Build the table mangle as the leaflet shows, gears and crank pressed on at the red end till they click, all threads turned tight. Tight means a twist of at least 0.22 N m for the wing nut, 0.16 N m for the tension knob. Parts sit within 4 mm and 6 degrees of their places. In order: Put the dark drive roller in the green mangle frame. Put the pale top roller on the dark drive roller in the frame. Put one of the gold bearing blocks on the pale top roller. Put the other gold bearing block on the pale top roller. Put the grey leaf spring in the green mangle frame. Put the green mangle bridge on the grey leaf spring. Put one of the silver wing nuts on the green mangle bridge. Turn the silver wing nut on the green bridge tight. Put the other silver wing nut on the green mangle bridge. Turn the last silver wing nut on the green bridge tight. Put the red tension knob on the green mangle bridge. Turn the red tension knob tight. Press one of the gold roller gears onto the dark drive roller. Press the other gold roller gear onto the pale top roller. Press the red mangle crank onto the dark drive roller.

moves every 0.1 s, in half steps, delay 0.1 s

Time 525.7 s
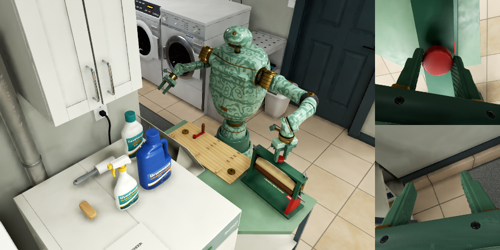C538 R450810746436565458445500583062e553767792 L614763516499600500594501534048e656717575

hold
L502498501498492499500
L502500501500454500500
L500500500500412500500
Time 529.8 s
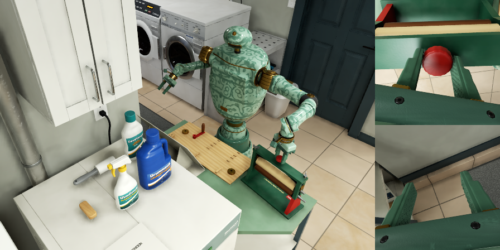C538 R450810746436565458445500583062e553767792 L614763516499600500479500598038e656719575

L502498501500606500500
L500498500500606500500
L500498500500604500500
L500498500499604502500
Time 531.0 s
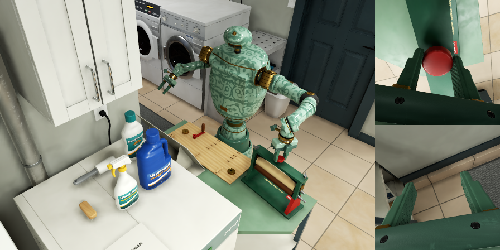C538 R450810746436565458445500583062e553767792 L614764516499600500596500527040e656716575

L502500501
L502500501
L500500500500492500500
L500500500501458498500
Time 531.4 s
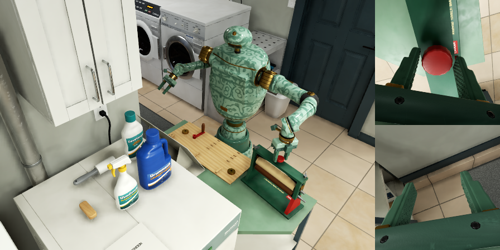C538 R450810746436565458445500583062e553767792 L614763516499600500596501527047e656717575

L500500500501420498500
L500498500500398500500
L499498502500394500500
L499500502500394500500
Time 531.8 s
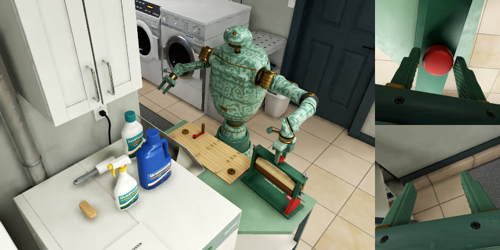C538 R450810746436565458445500583062e553767792 L614763516499600500566501575047e656717575

L500500500501396498500
L502500501500396500500
L500498500500396500500
L500500500500396500500
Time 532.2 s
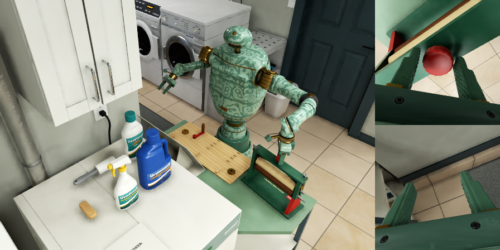C538 R450810746436565458445500583062e553767792 L614764516499600500506500600047e656718575

L500500500501394498500
L499500502500394500500
L500498500500396500500
L502498501500396500500
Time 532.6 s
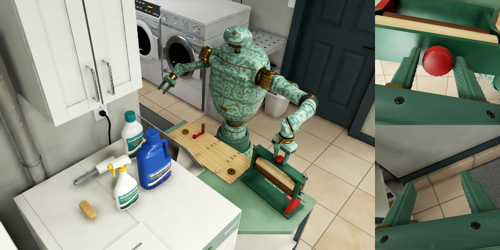C538 R450810746436565458445500583062e553767792 L614764516499600500429499570047e656720575

L500498500501394498500
L499500502501394498500
L500500500500396500500e501498498
L500500500500396500500
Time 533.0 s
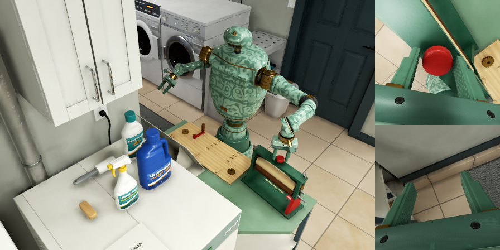C538 R450810746436565458445500583062e553767792 L614764516499600500400499502047e656720575

L500498500500398500500
L499500502500416500500
L502500501500438500500
L502498501500468500500
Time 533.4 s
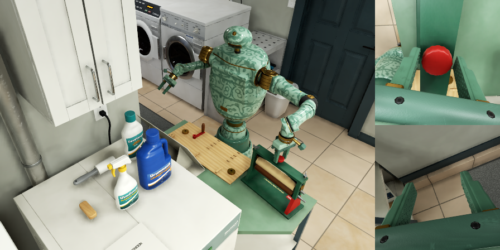C538 R450810746436565458445500583062e553767792 L614764516499600500420499440047e656721575

L500498500500488500500
L500500500
L500500500500500500460
L500500500500502500460
